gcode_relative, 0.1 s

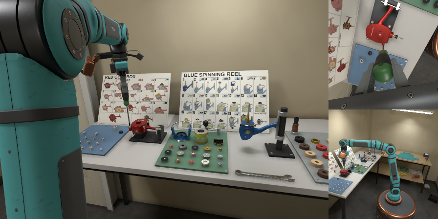R 732 223 240, 1 0 -100, -83 -55 -1, 31. Base. Camera -18 -216 430, 89 31 -33, 31 -95 -7

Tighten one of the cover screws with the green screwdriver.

G91 G1 X-0.3 Y0.1 Z-1.1 A0.0 B0.1 C7.1 S0.0
